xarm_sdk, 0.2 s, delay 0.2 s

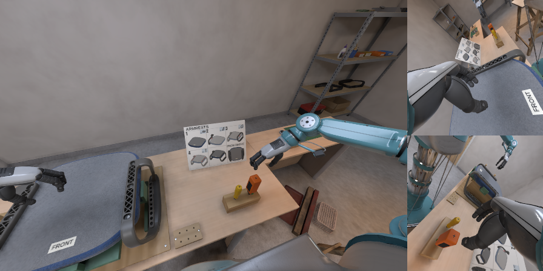R 356 -364 319, 5 4 -100, 13 99 5, 56, tips 15 11 124, 21 82 125, 4 82 126. L 424 371 386, 0 0 -100, -39 92 0, 50, tips 15 -14 124, 21 -79 125, 4 -79 125. Base. Head -17 41. Camera 102 -25 787, 72 -22 -66, -30 -95 0
right.set_servo_cartesian([355.7, -364.4, 318.7, 177.3, 2.3, 172.1])
right.set_gripper_position(498)
right.move_thumb(15.2, 10.9, 124.0)
right.move_index(21.2, 81.9, 125.3)
right.move_middle(4.3, 82.2, 125.5)
left.set_servo_cartesian([424.3, 371.5, 385.6, -179.9, 0.0, -156.9])
left.set_gripper_position(441)
left.move_thumb(15.0, -14.4, 123.9)
left.move_index(20.8, -79.0, 125.1)
left.move_middle(3.8, -79.4, 125.1)
base.move(0.0, 0.0, 0.0)
head.move(-17.3, 41.3)

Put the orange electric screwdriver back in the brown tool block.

finish()
